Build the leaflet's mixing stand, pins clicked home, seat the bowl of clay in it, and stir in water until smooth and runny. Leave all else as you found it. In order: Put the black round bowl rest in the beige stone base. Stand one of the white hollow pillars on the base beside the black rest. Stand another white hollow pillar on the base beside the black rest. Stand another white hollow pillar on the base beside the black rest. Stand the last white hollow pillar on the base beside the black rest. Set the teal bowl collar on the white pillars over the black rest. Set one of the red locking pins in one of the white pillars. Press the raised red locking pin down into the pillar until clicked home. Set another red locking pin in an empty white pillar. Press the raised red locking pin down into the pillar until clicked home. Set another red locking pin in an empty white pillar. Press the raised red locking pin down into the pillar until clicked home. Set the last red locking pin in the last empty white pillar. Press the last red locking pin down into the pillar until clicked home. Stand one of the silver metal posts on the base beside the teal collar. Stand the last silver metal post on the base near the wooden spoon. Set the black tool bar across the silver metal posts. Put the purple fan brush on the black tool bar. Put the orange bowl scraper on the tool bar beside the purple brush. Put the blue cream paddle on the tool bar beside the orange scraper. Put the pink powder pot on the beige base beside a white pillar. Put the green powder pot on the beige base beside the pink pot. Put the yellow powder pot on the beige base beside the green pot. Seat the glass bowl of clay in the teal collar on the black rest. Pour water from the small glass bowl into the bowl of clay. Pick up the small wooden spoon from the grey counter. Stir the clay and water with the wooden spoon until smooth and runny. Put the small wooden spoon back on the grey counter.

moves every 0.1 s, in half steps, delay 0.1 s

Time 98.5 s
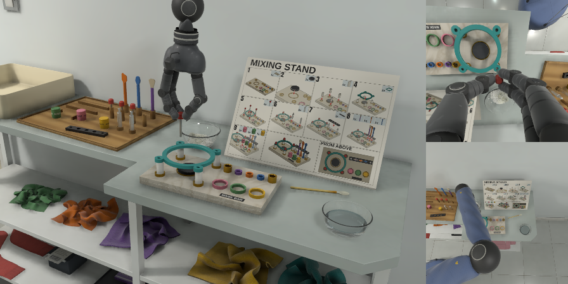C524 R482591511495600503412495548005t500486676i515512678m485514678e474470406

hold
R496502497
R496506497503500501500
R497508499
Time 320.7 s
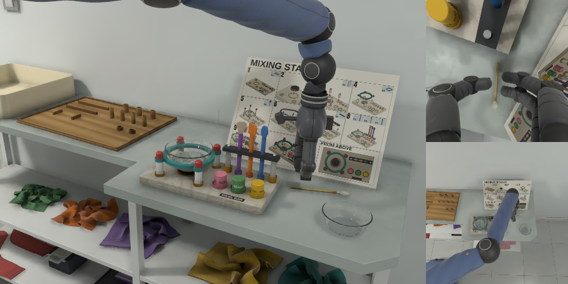C524 R560621483500600500516500599017t500479658i515519660m485519660e479503415

R496540500m500501500
R496538500
R496530500
R497514499
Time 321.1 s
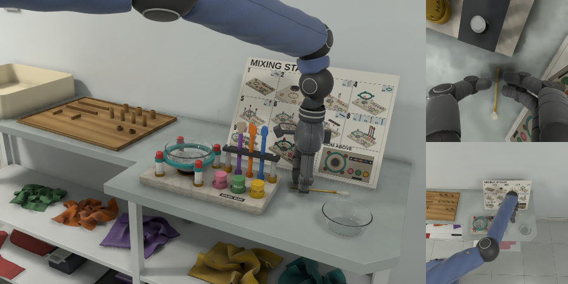C524 R560629483500600500516500599018t500479659i515520660m485519660e479507417

R496504500
R496498500
hold
hold
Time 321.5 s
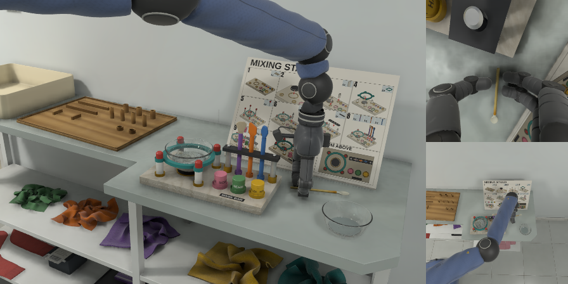C524 R560631483500600500516500599018t500479659i515519660m485519660e479509417

Rt500505500i500495500m500495500
hold
Rt500505500
Rt500504500i500495500m500495500
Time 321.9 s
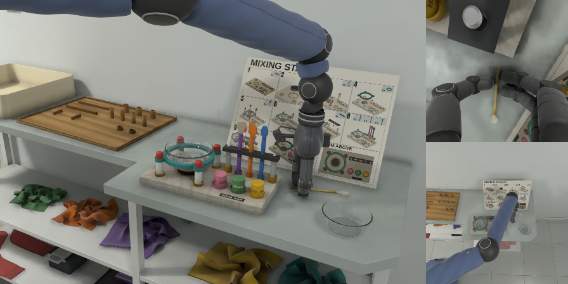C524 R560631483500600500516500599009t500484658i515515660m485515660e479509417

R496498500i500495500m500495500
Rt500503500
Rt500504500i500495500m500495500
Rt500504500i500496500m500496500
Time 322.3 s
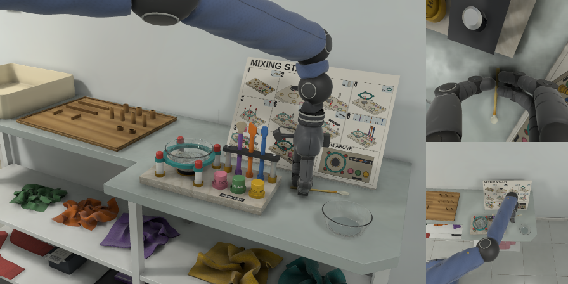C524 R560631483500600500516500599000t500487658i515510660m485510660e479509417

Rt500504500
Rt500500499i500500499m500500499
R497500499t500502498i500499499m500498499
hold
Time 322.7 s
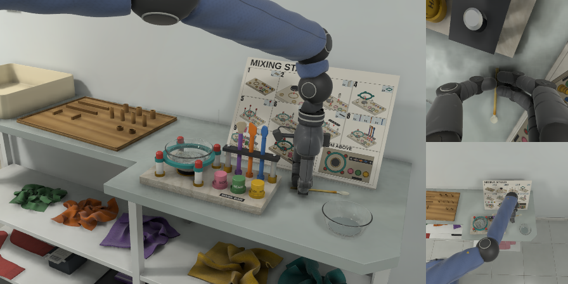C524 R560631483500600500516500599000t500488659i515509660m485509660e479509417

R497496499i500498499m500497499
R497490499
R496484500
R496478500
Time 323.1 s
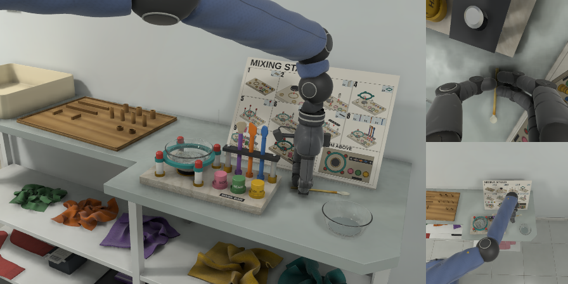C524 R560630483500600500516500599000t500488658i515509660m485509660e479508417

R496474500
R498468501e501488517
R498460501
R496452500
